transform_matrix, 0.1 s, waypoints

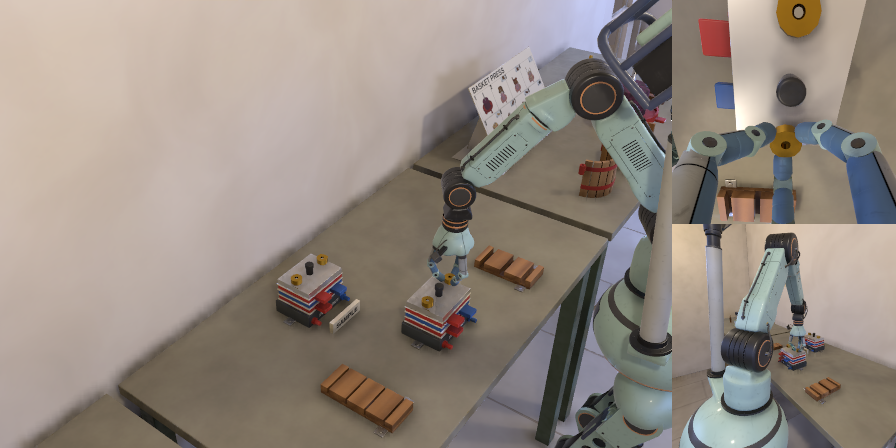R 385 260 125, 1 1 -100, 91 -42 0, 22, tips 0 -17 146, 16 11 146, -19 10 147. Base. Camera -301 1522 1269, 52 -63 -57, -78 -62 -2
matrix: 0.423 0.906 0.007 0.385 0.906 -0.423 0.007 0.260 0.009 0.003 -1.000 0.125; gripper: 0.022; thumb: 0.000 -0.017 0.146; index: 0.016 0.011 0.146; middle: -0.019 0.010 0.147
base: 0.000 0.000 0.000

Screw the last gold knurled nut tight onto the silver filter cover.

matrix: 0.651 0.759 0.003 0.385 0.759 -0.651 0.006 0.260 0.006 -0.002 -1.000 0.127; gripper: 0.007; thumb: 0.000 -0.006 0.141; index: -0.002 0.006 0.137; middle: -0.002 -0.002 0.137
